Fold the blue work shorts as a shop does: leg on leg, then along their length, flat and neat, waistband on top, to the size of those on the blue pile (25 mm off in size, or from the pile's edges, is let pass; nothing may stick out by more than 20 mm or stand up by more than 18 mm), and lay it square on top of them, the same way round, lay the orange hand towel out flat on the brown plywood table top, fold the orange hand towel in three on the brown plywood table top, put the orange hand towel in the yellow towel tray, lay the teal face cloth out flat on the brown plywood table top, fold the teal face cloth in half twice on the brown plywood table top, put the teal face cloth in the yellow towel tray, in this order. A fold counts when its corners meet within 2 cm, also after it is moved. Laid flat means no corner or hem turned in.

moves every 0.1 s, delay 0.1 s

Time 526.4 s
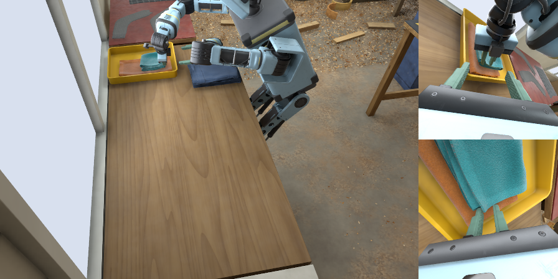C549 R434787650499591542496458591020e467723694 L460767633412537531513455588077e491708553

R500501497
R500501496
R500501497
R500501498
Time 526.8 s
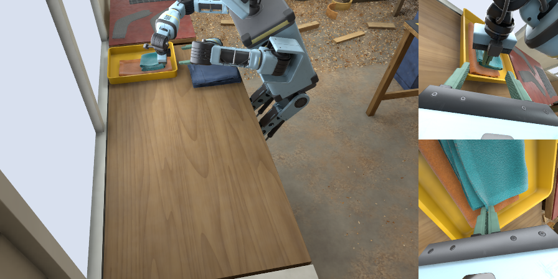C549 R434788648499591542496458591003e467723693 L460767633412537531513455588077e491708553

R500501499
hold
hold
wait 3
R501500499500499501500
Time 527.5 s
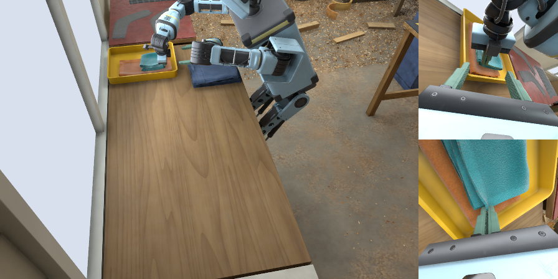C549 R434788648499591542496458591003e467723693 L460767633412537531513455588077e491708553

R501498499
R500496500500500500500
R499496499
R499497498
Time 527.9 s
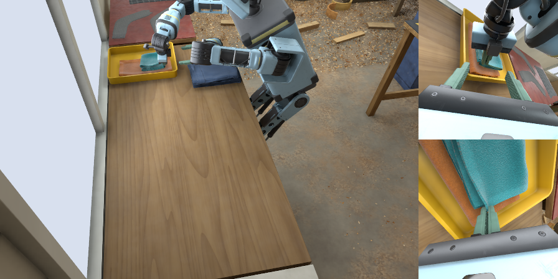C549 R434787648498591542496458590003e467723693 L460767633412537531513455588077e491708553

R500498497
R500498497
R499499497
R499500498
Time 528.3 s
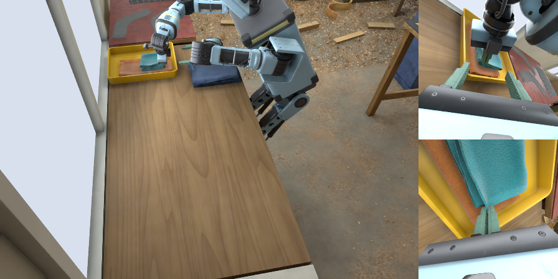C549 R434786646498591542496458591003e467722692 L460767633412537531513455588077e491708553

R499501499
hold
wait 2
R500501499
R500501498
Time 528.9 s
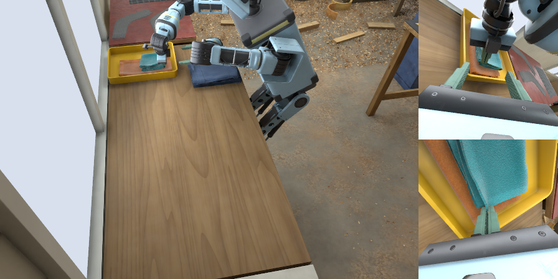C549 R433786646498591542496458591003e467722691 L460767633412537531513455588077e491708553

R500502497
R500502498
R500502498
R500502499500500500507
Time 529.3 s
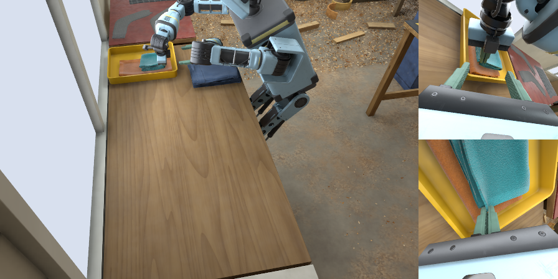C549 R433787645498591542496458590003e467723690 L460767633412537531513455588077e491708553

R500501500
R500499501500500500509
R500498501
R501498500
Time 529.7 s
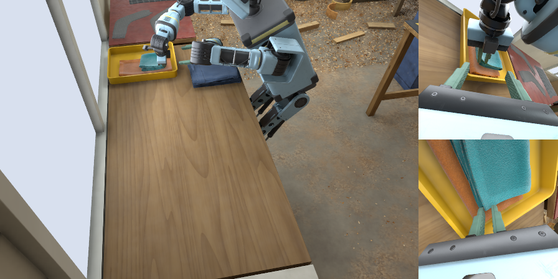C549 R433787645498591542496458590016e467723690 L460767633412537531513455588077e491708553

R501497499
R500496497
R500495496
R500494496
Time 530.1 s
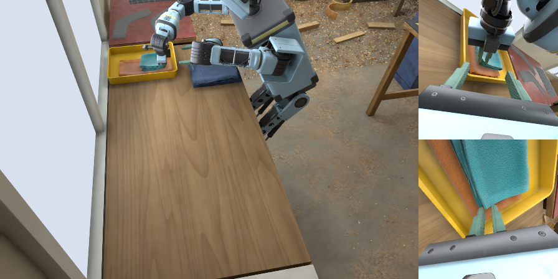C549 R434786645498591542496458591016e467722690 L460767633412537531513455588077e491708553

hold
R500499499
R500500500
hold
R500500500500500500503
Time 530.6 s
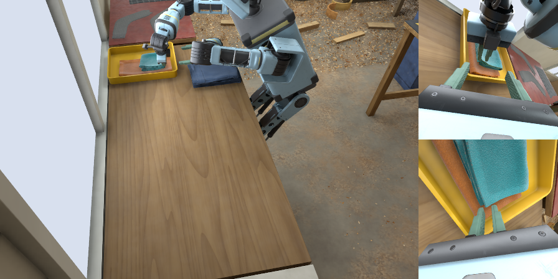C549 R434784643498591542496458591016e466722689 L460767633412537531513455588077e491708553

R499497500499500500500
R497494500497500500506
R496492500495500500500
R495491500494500499505
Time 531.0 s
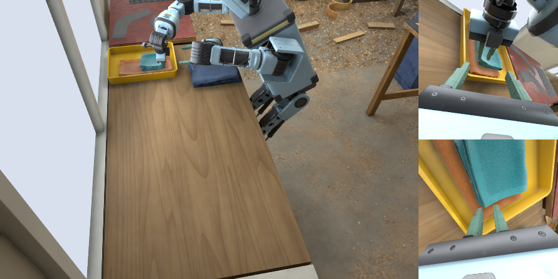C549 R433783643498592540496460592022e467721690 L460767633412537531513455588077e491708553

R492491500493500499500
R491492501492501500505
R490493503492501500500
R489494504492500500500
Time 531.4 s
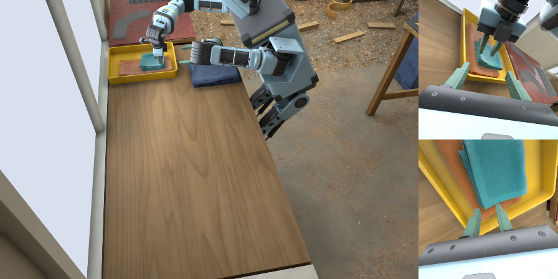C549 R429779644499596529496471596032e467720694 L460767633412537531513455588077e491708553

R490497505494500500500
R493498504495500500500
R496499502
R499500501499500500503
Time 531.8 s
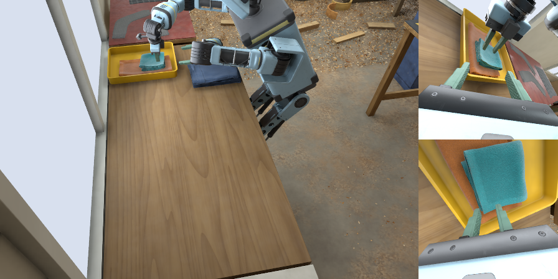C549 R426777646499598521496479598032e468720698 L460767633412537531513455588077e491708553

hold
hold
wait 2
R494501498502499502500
R486502496504498504500
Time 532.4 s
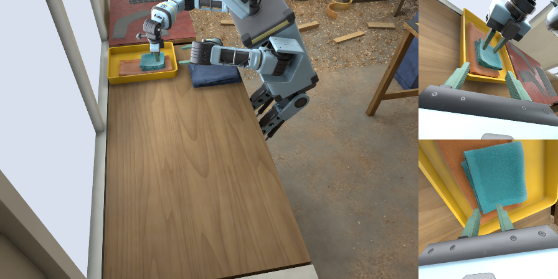C549 R426778646499598520496480598035e468720699 L460767633412537531513455588077e491708553

R479503494505498506500e496496479
R473504493506498507500
R471504493507497508500
R471504493508497509497
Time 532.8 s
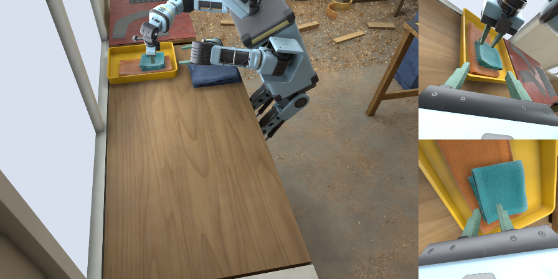C549 R417779643491596527496472596035e467719691 L460767633412537531512455588077e491708553

R470504493507497509500
R471503493507497509500
R477503494506497508500
R484502496504498505500
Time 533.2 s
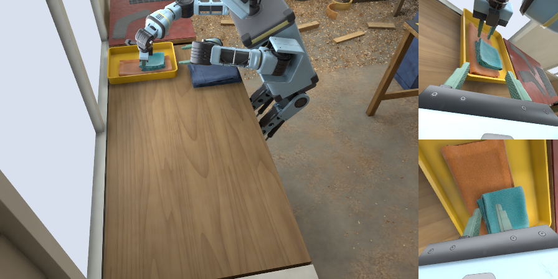C549 R404780641478590537496461592032e466720678 L460767633412537531512455588077e491708553

R491501498502499503500
hold
hold
hold
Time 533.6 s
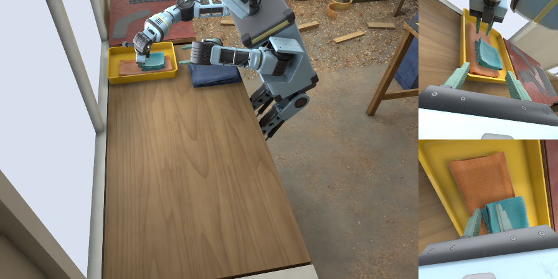C549 R400781639473587540496457590032e467721673 L460767633412537531513455588077e491708553

R500501500503500500500
R500503501507500500500
R501505501510499501500
R501506502513499501500
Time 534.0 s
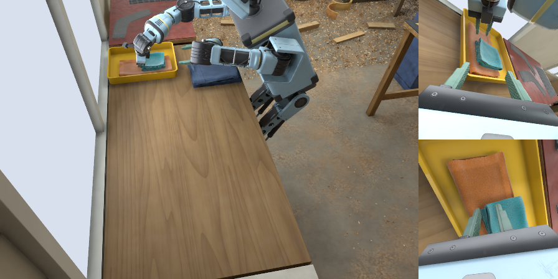C549 R400781640473585545496453588032e467722671 L460767633412537531513455588077e491708553

R501506503515500501500
R500505502514500501500
R499505503511500500500
R499505504507500500500
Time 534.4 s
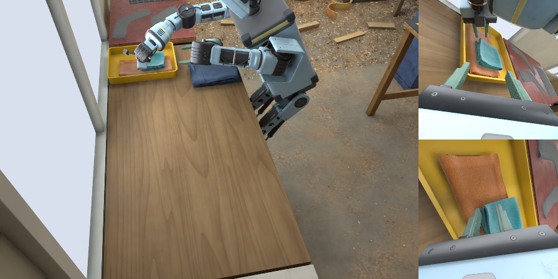C549 R400784641471574561496436577032e469726661 L460767633412537531512455588077e491708553

R499506506505500501500
R498507507503500501500
R497506506502500500500
R497505505
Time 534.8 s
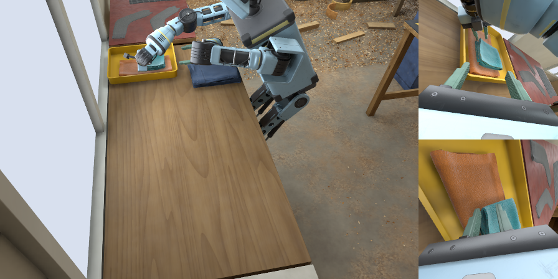C549 R400786643471569567497430571032e470729657 L460767633412537531513455588077e491708553

R498505504
R499504504
hold
hold
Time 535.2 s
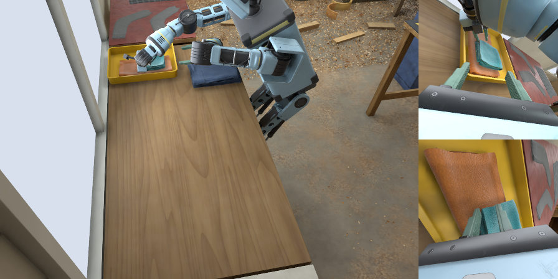C549 R399788645471568567497429570032e470731657 L460767633412537531513455588077e491708553

R500500500
hold
R500500500500500500492
R500501500
R501502499500500500483
R501503498
R501503498500500500476
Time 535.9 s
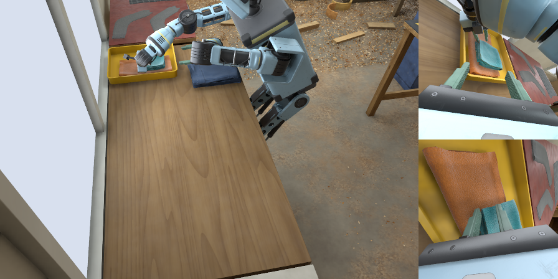C549 R399789645471568567497429571032e470731657 L460767633412537531513455588077e491708552

R501503499
R501502499
hold
hold
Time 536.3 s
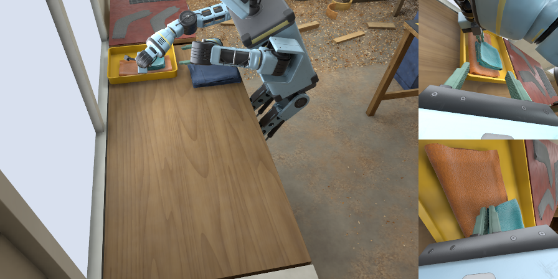C549 R399790644471568567497429571006e470732657 L460767633412537531513455588077e491708552

R500500500500500500495
hold
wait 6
R499499500
R499497499
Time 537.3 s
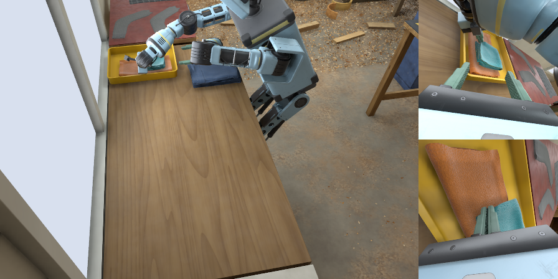C549 R399790644471568567497429571003e470732657 L460767633412537531513455588077e491708553

R500495498
R500494497
R501495497
R502496497
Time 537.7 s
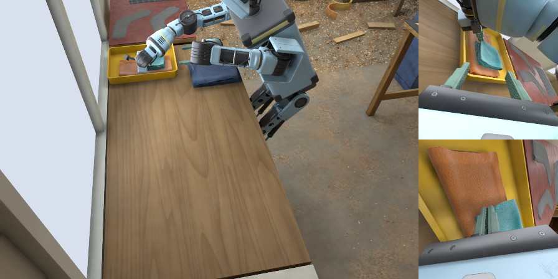C549 R399788644471568567497429571003e471731656 L460767633412537531513455588077e491708553

R502498497
R502499497
R502499497
R502499497
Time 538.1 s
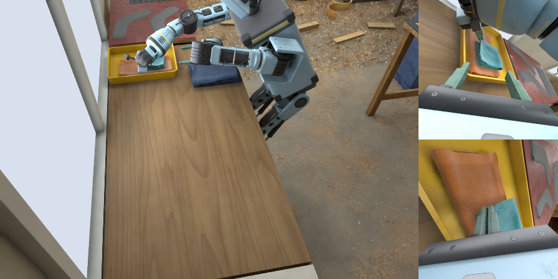C549 R400787642471568567497429571003e471730656 L460767633412537531513455588077e491708553

hold
hold
hold
R500501499
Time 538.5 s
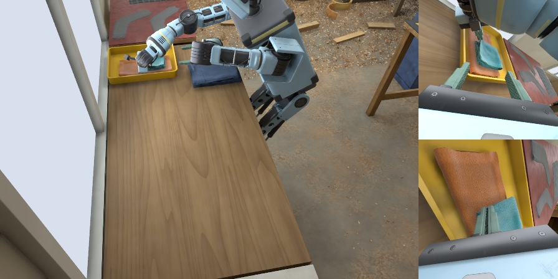C549 R400787641471568567497429571003e471730655 L460767633412537531513455588077e491708553

R501501498
R501501497
R501501497500500500510
R501500499500500500507
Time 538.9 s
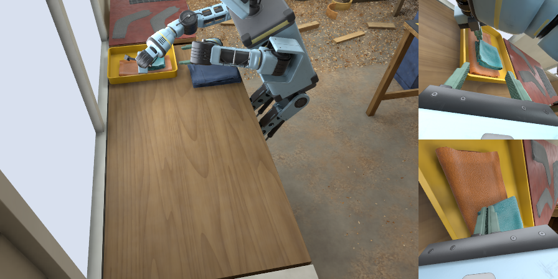C549 R401787640471568567497429571003e471730654 L460767633412537531513455588077e491708553

R500499501500500500509
R500498503
R500498502
R500497499
